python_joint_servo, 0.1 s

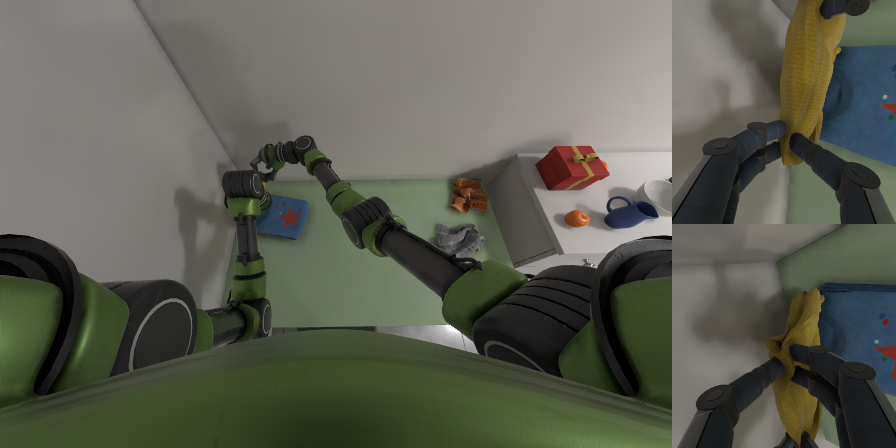R joints -30 44 41 80 -53 99, 631 292 1000, -2 63 -78, -18 -77 -62, 1, tips 0 -7 145, 12 12 147, -12 11 147. L joints 3 0 121 4 -108 78, 500 316 999, 30 59 -75, -1 -79 -62, 1, tips 0 12 145, 12 -6 147, -12 -6 148. Torso joints 699. Base. Head 0 64. Camera 96 2 1683, 43 0 -90, 0 -100 0
right.servo_j([-0.530, 0.773, 0.708, 1.392, -0.933, 1.733])
right.gripper.move(0.001)
right.move_thumb(0.000, -0.007, 0.145)
right.move_index(0.012, 0.012, 0.147)
right.move_middle(-0.012, 0.011, 0.147)
left.servo_j([0.052, 0.005, 2.113, 0.070, -1.891, 1.353])
left.gripper.move(0.001)
left.move_thumb(0.000, 0.012, 0.145)
left.move_index(0.012, -0.006, 0.147)
left.move_middle(-0.012, -0.006, 0.148)
torso.move(0.699)
base.move(0.000, 0.000, 0.000)
head.move(0.002, 1.121)

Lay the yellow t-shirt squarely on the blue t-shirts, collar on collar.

right.servo_j([-0.504, 0.739, 0.744, 1.389, -0.979, 1.736])
right.gripper.move(0.000)
right.move_thumb(0.000, 0.015, 0.133)
right.move_index(0.012, -0.005, 0.140)
right.move_middle(-0.012, -0.007, 0.139)
left.servo_j([0.004, 0.003, 2.094, 0.068, -1.894, 1.401])
left.gripper.move(0.000)
left.move_thumb(0.000, -0.010, 0.134)
left.move_index(0.012, 0.011, 0.138)
left.move_middle(-0.012, 0.014, 0.138)
